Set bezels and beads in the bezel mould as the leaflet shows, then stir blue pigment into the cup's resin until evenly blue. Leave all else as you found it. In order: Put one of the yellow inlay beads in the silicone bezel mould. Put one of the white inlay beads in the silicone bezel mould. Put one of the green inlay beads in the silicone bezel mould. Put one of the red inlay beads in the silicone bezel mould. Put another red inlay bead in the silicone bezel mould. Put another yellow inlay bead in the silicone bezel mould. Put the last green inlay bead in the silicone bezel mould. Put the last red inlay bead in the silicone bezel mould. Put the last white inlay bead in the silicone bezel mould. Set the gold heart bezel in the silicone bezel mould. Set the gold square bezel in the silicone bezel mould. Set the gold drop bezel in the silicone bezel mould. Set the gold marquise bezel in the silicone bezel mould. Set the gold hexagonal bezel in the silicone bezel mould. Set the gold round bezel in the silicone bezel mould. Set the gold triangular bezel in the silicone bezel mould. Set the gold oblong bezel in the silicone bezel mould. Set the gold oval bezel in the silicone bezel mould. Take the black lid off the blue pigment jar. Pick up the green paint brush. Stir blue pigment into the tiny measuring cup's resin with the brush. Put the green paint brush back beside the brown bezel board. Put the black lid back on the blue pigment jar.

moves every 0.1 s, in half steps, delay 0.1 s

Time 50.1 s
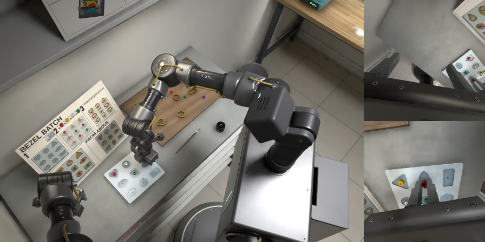C559 R475809381500600500579500438013e497711430 L420772315500600500528500596110e450679266

R502502500
R502504502
R502508502
R502510500
R500512500
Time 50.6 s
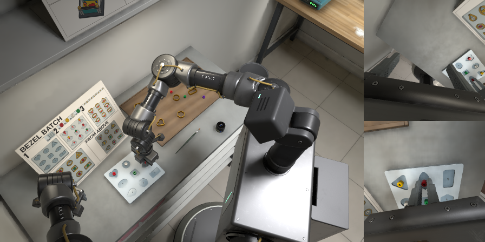C559 R475811382500600500579500438013e498712430 L420772315500600500528500596110e450679266

R500512500
R500512500
hold
hold
R502502500500500500514
R502502500500500500507
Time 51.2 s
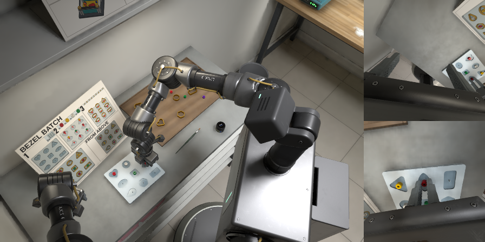C559 R475812381500600500579500438013e498714429 L420772314500600500528500596110e450679266

hold
hold
hold
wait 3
R500500502
hold
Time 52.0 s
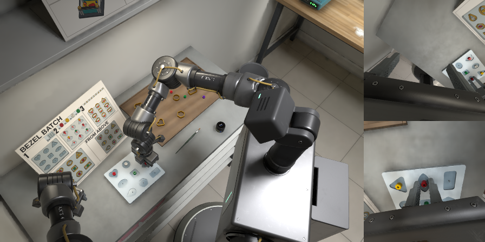C559 R475813382500600500579500438020e498714429 L420772314500600500528500596110e450679266

hold
hold
R500488500
R502472504
R504450523
R509438547498500500507e517450548
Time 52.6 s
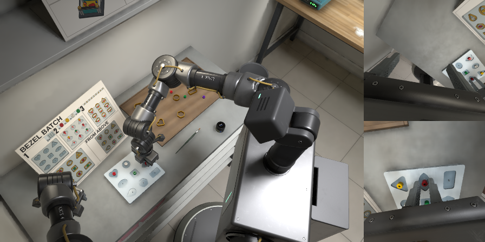C559 R475809382500600500579500438020e498711432 L420772314500600500528500596110e450679266

R519452585e538454575
R526478612e556468589
R530496628
R529500632
R530500630
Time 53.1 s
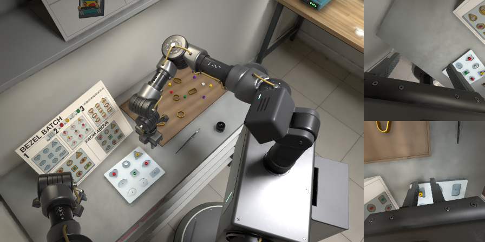C559 R480802406500600499579500438027e512703452 L420772315500600500528500596110e450679266

R530500630
R528500628e577484563
R530500630e572478554
R529500632502500500500e573482548
R530500628e572490542
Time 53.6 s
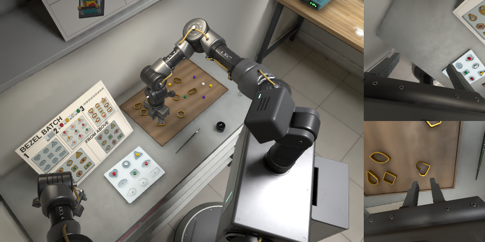C559 R487802437500600499579499439027e531699468 L420772314500600500528500596110e450679266

R528500628e568492536
R530500628e557490529
R528500630
R528500630
R528502628
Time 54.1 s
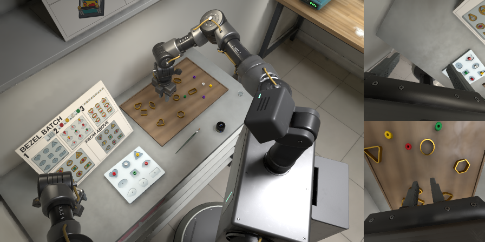C559 R493802469500600499579500439027e544698475 L420772314500600500528500596110e450679266

R528508624
R523528597
R515546566
R507538531
hold
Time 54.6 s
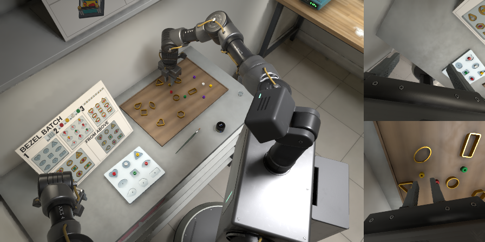C559 R499808493500600499579499439027e545703474 L420772315500600500528500596110e450679266

hold
hold
hold
hold
R498510500
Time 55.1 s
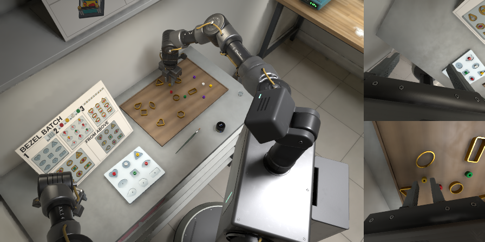C559 R499809493500600500579500439027e545703474 L420772314500600500528500596110e450679266

R498518500
R500522498
R500518498500500500483
R502512500
R500506500
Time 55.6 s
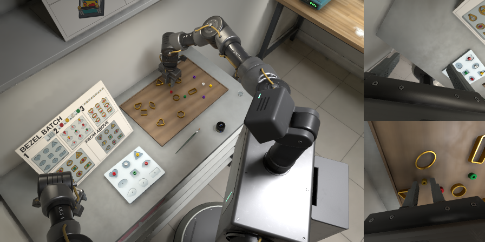C559 R499813493500600500579500438024e544706473 L420772314500600500528500596110e450679266

hold
hold
hold
hold
R500490500
R500476496
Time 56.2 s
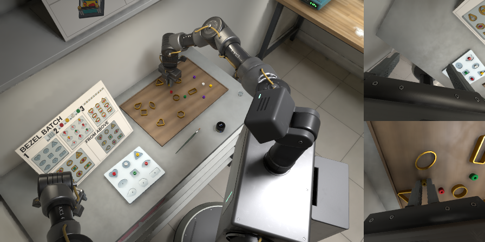C559 R499813493500600500579500439012e544705473 L420772314500600500528500596110e450679266

R492448479e511458509
R485432454e509452511
R471446418e496464504
R462474391
R454494372
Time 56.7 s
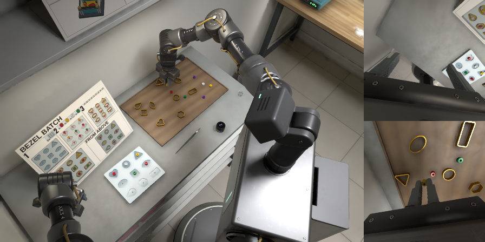C559 R494802479500600500579500438012e545698475 L421772314500600500528500596110e450679266

R452500372
R454502372
R452500370e432506464
R454498368e424504457
R454498368e423508451
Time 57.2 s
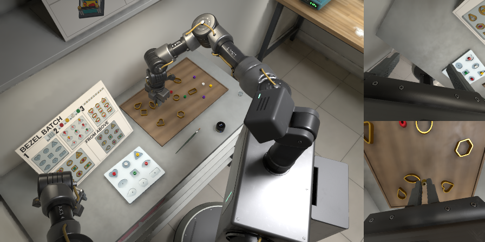C559 R482802448500600500579500438012e530699467 L420771315500600500528500596110e450679266

R454500372e424514445
R454500370e421514437
R452500370e421512431
R454500370e418512420
R454498372
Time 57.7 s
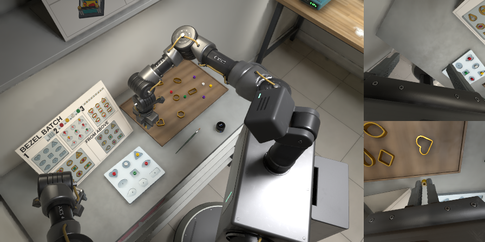C559 R471802416500600500579500438012e511702451 L420772315500600500528500596110e450679266

R454500372
R456500372
R454500370
R454498372e440506389
R454500372e447502383
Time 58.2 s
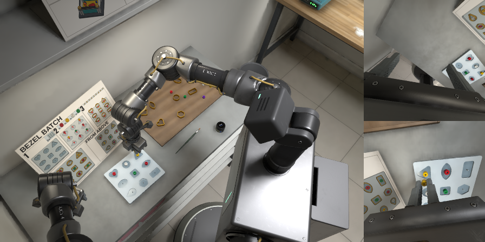C559 R461802385500600500579500438012e495706427 L420772315500600500528500596110e450679266

R452500372
R456508374
R467530402
R479548437
R489542473
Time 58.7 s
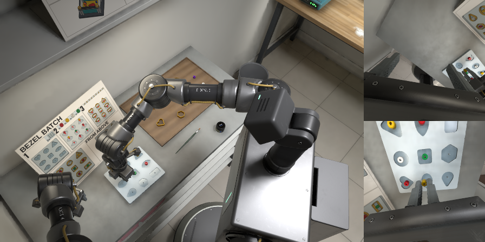C559 R452807359501600500579500438012e488710400 L420772314500600500528500596110e450679266

hold
hold
hold
hold
R500502500
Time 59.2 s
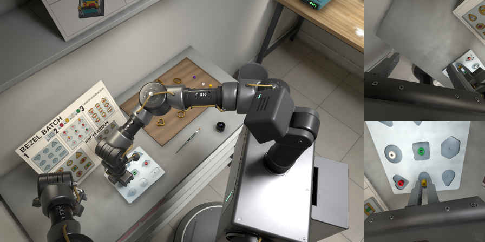C559 R451809358500600500579500438012e488712398 L420772314500600500528500596110e450679266

R500506500
R500510502
R500510502
R500512500
R502512500
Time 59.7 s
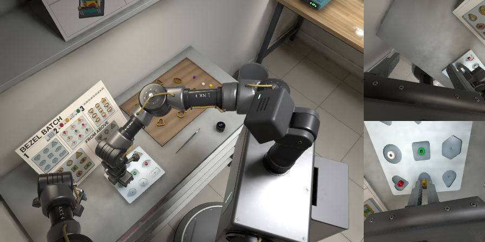C559 R451811358500600500579500439012e488713398 L420772314500600500528500596110e450679266

R500510500
hold
hold
hold
R500502500500500500507
hold
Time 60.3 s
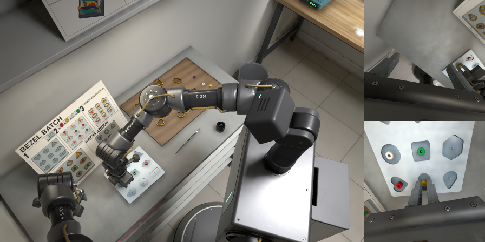C559 R451812358500600500579500439012e488714397 L420772314500600500528500596110e450679266

hold
hold
hold
R502498500
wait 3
R500488500
R502474504
